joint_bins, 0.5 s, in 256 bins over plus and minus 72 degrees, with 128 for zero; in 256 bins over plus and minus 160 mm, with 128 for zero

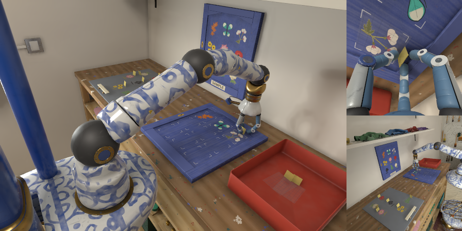R joints -2 60 -1 52 2 68 0, 683 19 36, 0 2 -100, 100 1 0, 24, tips 0 -20 147, 17 10 147, -17 10 147. Torso joints 494. Base. Camera -36 -451 593, 49 69 -53, 82 -56 3

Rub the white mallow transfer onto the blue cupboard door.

128 127 128 130 128 127 129 3 128 135 128 122 125 128 135 125 128 128 128 128 128
